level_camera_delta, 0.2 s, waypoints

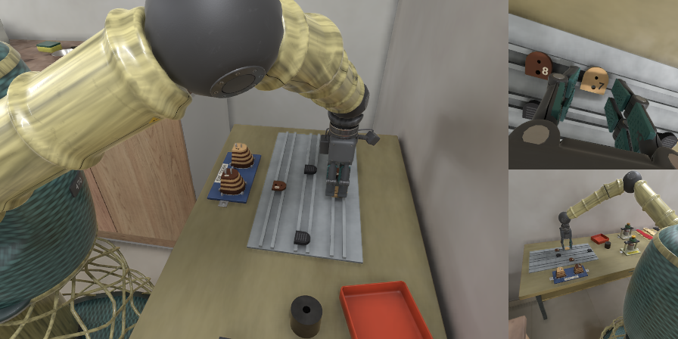R 187 551 651, 1 100 -1, -20 -1 -98, 48. Base. Camera 591, -2 61 79, 100 4 0

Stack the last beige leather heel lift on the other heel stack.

R500510500 B500500500
